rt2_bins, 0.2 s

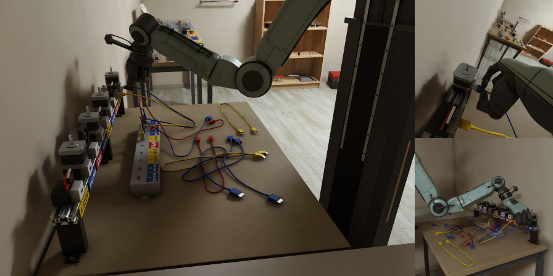R 527 -450 98, 26 -10 -96, -32 -95 1, 4, tips 22 38 127, 29 69 131, 8 54 75, -14 52 68. Base. Camera 678 674 434, -32 -84 -43, -93 36 -1

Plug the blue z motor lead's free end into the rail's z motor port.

0 130 128 128 128 128 128 255 128 128 128 128 128 128 128 128 128 128 128 128 128 128 128
